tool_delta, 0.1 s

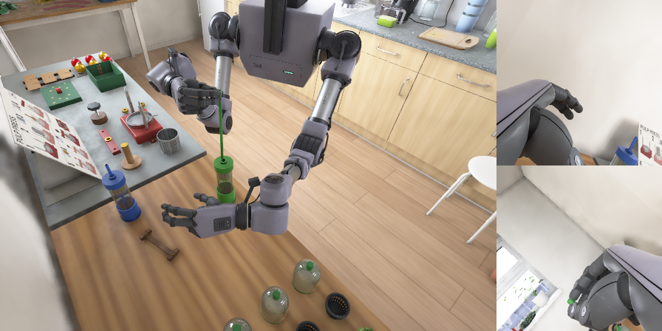R -77 350 604, 98 -1 -20, -20 -15 -97, 2, tips 15 38 124, 21 56 125, 5 53 124, -12 43 55, -28 40 51. L -159 540 415, -80 24 55, 60 34 73, 84, tips 15 3 124, 25 -96 125, 5 -96 125, -11 -40 66, -27 -38 59. Base. Camera 762, 0 70 71, 100 0 0

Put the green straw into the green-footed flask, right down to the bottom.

R497497503500500500498t501518493i499492496m500489494r500500500l500500500 L500500500500500500499t500500500i500500500m500501500r500500500l500500499 B500500500
